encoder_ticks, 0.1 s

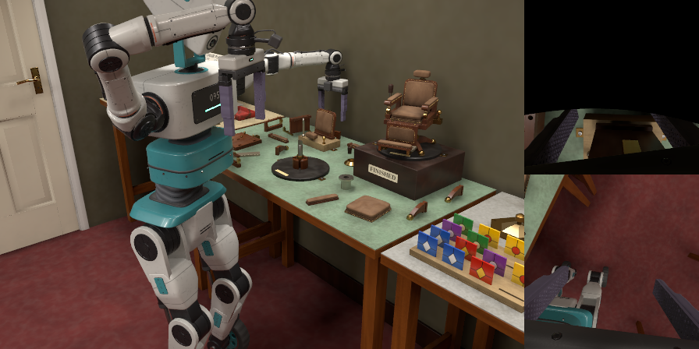R joints 153 37 -122 95 -43 99 -133, 388 -208 390, 0 0 -100, 0 -100 0, 128. L joints 86 100 -89 49 92 -88 27, 196 795 101, 1 0 -100, 98 -22 0, 103. Torso joints 389. Base. Camera 1017 -1180 753, -47 78 -40, 86 50 -4
3785,2470,660,3124,1560,3172,536,128,3028,3180,1040,2608,3096,1044,2355,103,389,0,0,2048

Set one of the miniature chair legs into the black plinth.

3785,2470,661,3124,1560,3172,537,128,3014,3177,986,2605,3143,1094,2352,103,389,0,0,2048
